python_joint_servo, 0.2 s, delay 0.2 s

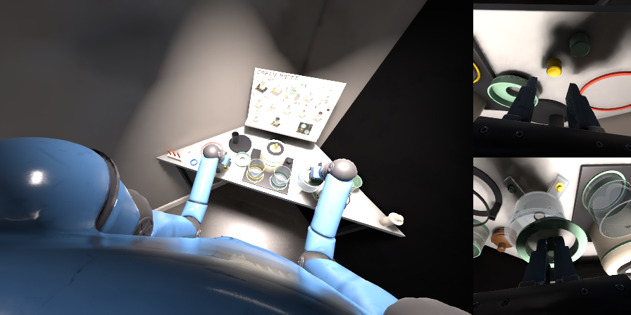R joints 1 7 118 4 -104 -9, 528 -209 971, 38 6 -92, -16 99 0, 12. L joints 6 2 104 7 -83 -16, 531 236 861, 40 -7 -91, 18 98 0, 44. Torso joints 712. Base. Camera 97 22 1625, 53 18 -83, 32 -95 0
right.servo_j([0.018, 0.130, 2.066, 0.068, -1.807, -0.156])
right.gripper.move(0.012)
left.servo_j([0.102, 0.031, 1.815, 0.115, -1.444, -0.273])
left.gripper.move(0.044)
torso.move(0.712)
base.move(0.000, 0.000, 0.000)

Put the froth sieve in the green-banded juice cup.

right.servo_j([-0.235, 0.178, 2.079, -0.030, -1.843, 0.055])
right.gripper.move(0.000)
